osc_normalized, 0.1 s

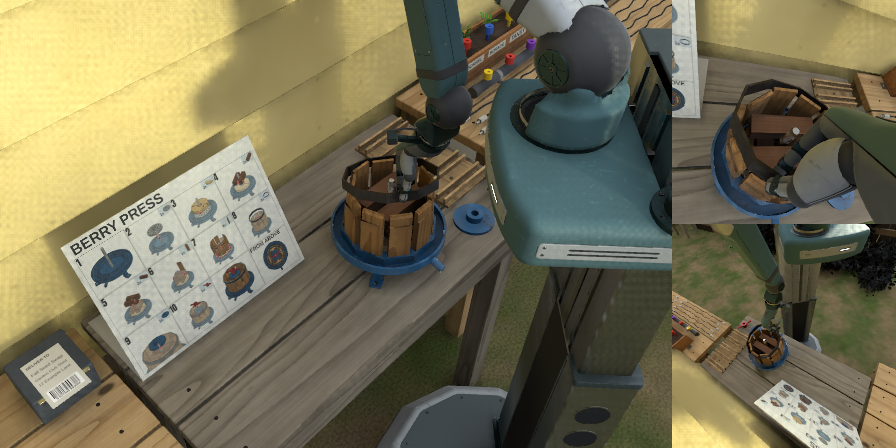R 254 -185 226, 11 37 -92, 21 -92 -34, 0, tips 15 40 124, 16 54 126, 6 45 62. Base. Camera 323 768 1153, 4 -68 -73, -100 -5 -1

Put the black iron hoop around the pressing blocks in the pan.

[0.000, 0.003, -0.018, -0.029, -0.027, -0.015, 0.99, 0.001, -0.008, -0.004, 0.000, 0.000, 0.000, 0.000, 0.000, 0.000, 0.000, 0.000, 0.000]
